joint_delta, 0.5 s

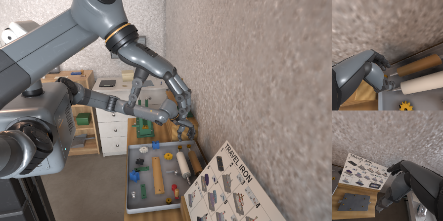R joints 39 122 10 120 110 -96 62, 412 -331 589, 0 0 -100, 91 -42 0, 96, tips 17 -13 122, 29 106 123, 6 107 125, -18 107 121. L joints 41 43 -46 96 28 -76 62, 661 173 141, -2 -1 -100, -99 -17 2, 45, tips 17 -16 123, 26 -77 125, 6 -78 124, -15 -78 121. Torso joints 757. Base. Camera 340 -730 775, 20 88 -44, 97 -22 1

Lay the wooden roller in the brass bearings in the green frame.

R496503504498503501499500t500500500r500500500 L564381413337491632427501t500500500i501500500m500500500r500500500
